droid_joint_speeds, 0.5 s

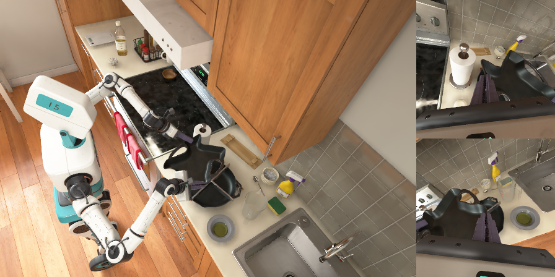R joints 85 73 -55 107 -100 73 56, 571 -358 281, 74 16 -65, -19 -88 -44, 5. L joints 124 4 -105 81 -99 61 103, 610 -89 281, 72 -20 -66, 13 -90 41, 5. Torso joints 387. Base. Camera 221 -929 1473, 32 54 -78, 92 -38 11

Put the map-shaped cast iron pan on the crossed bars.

[-0.31, -0.04, -0.16, -0.30, -0.13, -0.46, -0.19, 1.00, -0.36, -0.33, -0.20, -0.52, -0.16, -0.28, -0.05, 1.00, -0.001, 0.000, 0.000, 0.000]
